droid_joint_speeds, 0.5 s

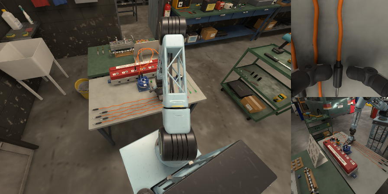R joints 26 54 -1 115 -5 5 -8, 582 -274 9, 8 -7 -99, 97 -22 10, 21, tips 0 -23 158, 30 125 157, 0 21 160, -30 125 156. Torso joints 632. Base. Camera 6 170 974, 53 -27 -81, -45 -89 0

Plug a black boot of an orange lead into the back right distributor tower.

[-0.01, 0.02, -0.01, -0.01, 0.01, -0.01, 0.01, 0.86, 0.000, 0.000, 0.000, 0.000, 0.000, 0.000, 0.000, 0.000, 0.000, 0.000, 0.000, 0.000, -0.001, 0.000, 0.000, 0.000]
